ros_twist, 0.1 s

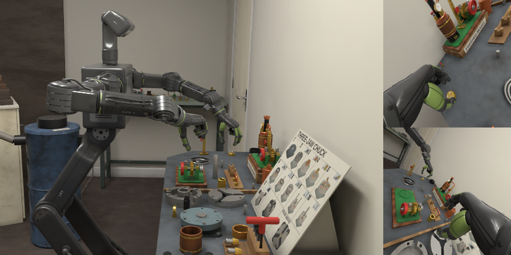R 365 -337 202, 27 30 -91, 61 68 41, 59, tips 15 10 125, 24 84 126, 7 84 125, -10 40 66, -21 39 60. L 549 178 74, 0 0 -100, -89 46 0, 44, tips 15 -17 124, 24 -76 126, 6 -77 125, -10 -40 66, -22 -39 59. Base. Camera 305 -1729 546, 3 98 -21, 100 -3 3

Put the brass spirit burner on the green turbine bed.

right_twist: {linear: {x: 0.000, y: 0.000, z: 0.000}, angular: {x: 0.00, y: 0.00, z: 0.00}}
right_gripper: {position: 0.059}
right_thumb: {thumb_x: 0.000, thumb_y: 0.000, thumb_z: 0.000}
right_index: {index_x: 0.000, index_y: 0.000, index_z: 0.000}
right_middle: {middle_x: 0.000, middle_y: 0.000, middle_z: 0.000}
right_ring: {ring_x: 0.000, ring_y: 0.000, ring_z: 0.000}
right_little: {little_x: 0.000, little_y: 0.000, little_z: 0.000}
left_twist: {linear: {x: 0.039, y: 0.061, z: -0.066}, angular: {x: -0.01, y: 0.04, z: -0.09}}
left_gripper: {position: 0.045}
left_thumb: {thumb_x: 0.000, thumb_y: 0.000, thumb_z: 0.000}
left_index: {index_x: 0.000, index_y: 0.000, index_z: 0.000}
left_middle: {middle_x: 0.000, middle_y: 0.000, middle_z: 0.000}
left_ring: {ring_x: 0.000, ring_y: 0.000, ring_z: 0.000}
left_little: {little_x: 0.000, little_y: 0.000, little_z: 0.000}
cmd_vel: {linear: {x: 0.000, y: 0.000}, angular: {z: 0.00}}
